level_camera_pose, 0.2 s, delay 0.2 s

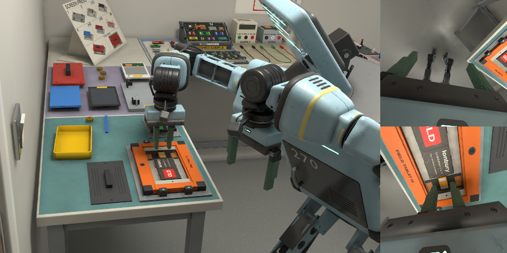R -31 657 1203, -1 100 0, -97 -1 -25, 28. L 172 521 860, 0 100 0, -60 0 80, 110. Base. Camera 713, 3 44 90, 100 -8 0
R492664551499600500403499475028 L543630465500600500440500580110 B500500500

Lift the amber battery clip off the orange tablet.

R492665551500600500403500475028
